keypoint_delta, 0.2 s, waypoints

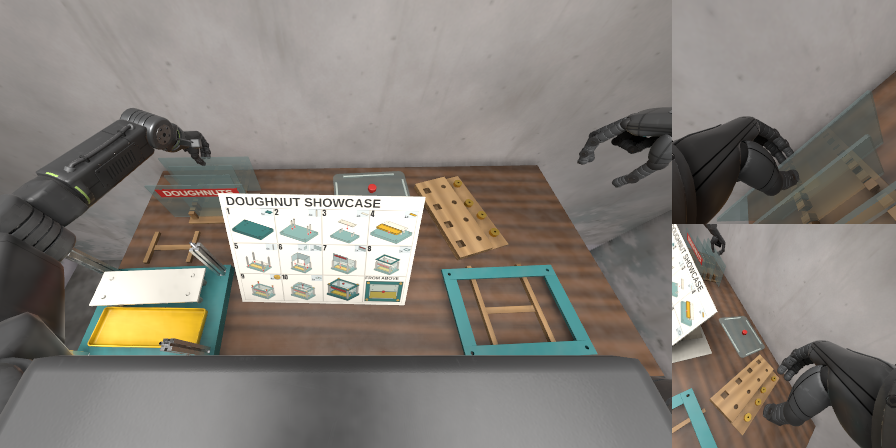R 410 281 273, -1 100 0, -42 0 91, 40, tips 13 13 105, 20 66 105, 6 65 105, -9 34 56, -18 33 50. L -379 515 535, 0 100 0, 2 0 -100, 15, tips 12 -25 104, 20 -53 105, 5 -53 105, -8 -34 55, -18 -33 50. Base. Head 0 58. Camera 667, 0 85 52, 100 0 0

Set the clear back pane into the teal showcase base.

R500500500501500495497500503t500500500i500500500m500499500r500500500l500500498 L500499500499500505500500495t500496500i500504500m500505500r500500499l501500499
